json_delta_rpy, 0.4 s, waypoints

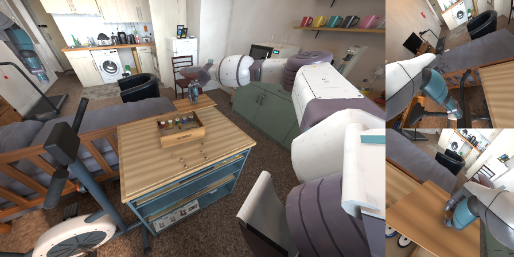R 766 -701 168, 0 -1 -100, 95 -30 1, 17, tips 21 38 153, 35 75 155, 9 74 154. L 831 -41 491, 0 0 -100, -100 0 0, 119, tips 22 14 152, 30 -130 154, 6 -130 154. Camera 180 -62 620, 52 -56 -64, -73 -68 0

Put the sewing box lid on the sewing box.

{"right": {"position": {"x": -41.3, "y": 153.8, "z": -4.0}, "rotation": {"roll": 0.4, "pitch": 0.5, "yaw": -2.5}, "grip": 0.02, "thumb": {"thumb_x": 2.0, "thumb_y": 21.1, "thumb_z": -6.5}, "index": {"index_x": -2.5, "index_y": -11.2, "index_z": -3.6}, "middle": {"middle_x": -0.6, "middle_y": -10.0, "middle_z": -4.3}}, "left": {"position": {"x": -0.3, "y": 0.1, "z": 0.1}, "rotation": {"roll": 0.0, "pitch": -0.1, "yaw": 0.0}}}
